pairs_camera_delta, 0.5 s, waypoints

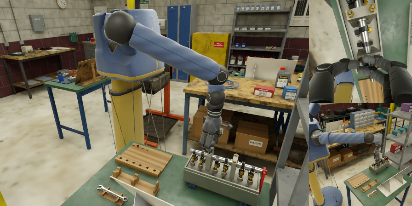R 271 215 955, 3 91 40, -69 31 -65, 0, tips 0 -14 158, 15 14 161, -15 4 156. Camera 763, -2 -91 -41

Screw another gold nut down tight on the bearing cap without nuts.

position x=+6 y=+0 z=+1 rotation rx=+1.2 ry=+51.6 rz=+23.0 grip=+1 thumb thumb_x=+0 thumb_y=+15 thumb_z=-9 index index_x=+0 index_y=-18 index_z=-9 middle middle_x=+0 middle_y=-7 middle_z=-2
